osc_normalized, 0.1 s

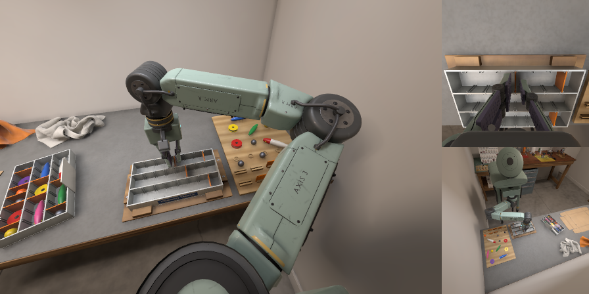R 602 43 858, 0 0 -100, 0 -100 0, 16. Base. Head -14 46. Camera 234 -20 1262, 67 -17 -72, -24 -97 0

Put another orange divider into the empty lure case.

[-0.001, -0.003, 0.020, 0.000, 0.000, 0.000, 0.73, 0.000, 0.000, 0.000, 0.000, 0.000]
